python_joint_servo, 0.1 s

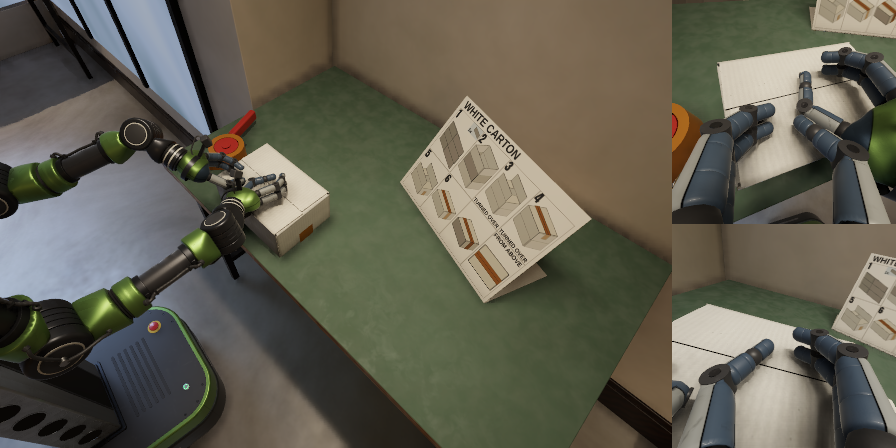R joints -6 0 91 63 -50 12, 653 -68 121, 96 20 -19, 25 -92 30, 20, tips 0 -20 146, 12 18 147, -12 18 146. L joints -16 -2 106 46 -61 63, 582 1 127, 77 -21 -61, -27 -96 -1, 20, tips 0 19 145, 12 -18 147, -12 -19 147. Torso joints 629. Base. Camera 358 -689 855, 36 46 -81, 78 -62 0
right.servo_j([-0.113, 0.000, 1.585, 1.096, -0.867, 0.215])
right.gripper.move(0.020)
right.move_thumb(0.000, -0.020, 0.146)
right.move_index(0.012, 0.018, 0.147)
right.move_middle(-0.012, 0.018, 0.146)
left.servo_j([-0.286, -0.034, 1.852, 0.809, -1.068, 1.106])
left.gripper.move(0.020)
left.move_thumb(0.000, 0.019, 0.145)
left.move_index(0.012, -0.018, 0.147)
left.move_middle(-0.012, -0.019, 0.147)
torso.move(0.629)
base.move(0.000, 0.000, 0.000)

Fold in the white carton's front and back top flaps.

right.servo_j([-0.116, 0.003, 1.571, 1.094, -0.861, 0.204])
right.gripper.move(0.023)
right.move_thumb(0.000, -0.022, 0.146)
right.move_middle(-0.012, 0.018, 0.147)
left.servo_j([-0.209, -0.040, 1.924, 0.829, -1.174, 1.114])
left.gripper.move(0.033)
left.move_index(0.012, -0.019, 0.147)
left.move_middle(-0.012, -0.044, 0.151)
torso.move(0.628)
